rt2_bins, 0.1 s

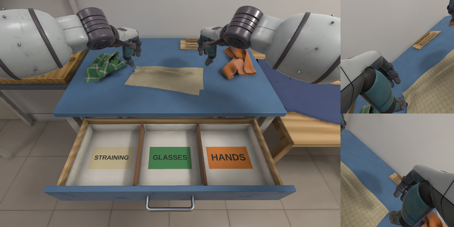R 865 -149 214, 27 1 -96, 93 24 27, 36, tips 21 30 153, 30 86 154, 6 87 154. L 862 153 211, 27 -2 -96, -94 24 -26, 37, tips 21 -29 153, 30 -86 154, 6 -86 154. Base. Head 0 50. Camera 230 0 599, 64 0 -77, 0 -100 0

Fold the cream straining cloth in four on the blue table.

0 123 123 130 126 138 138 177 128 128 128 128 128 128 128 128 128 123 133 130 129 137 118 176 128 128 128 128 128 128 128 128 128 128 128 128 128 128
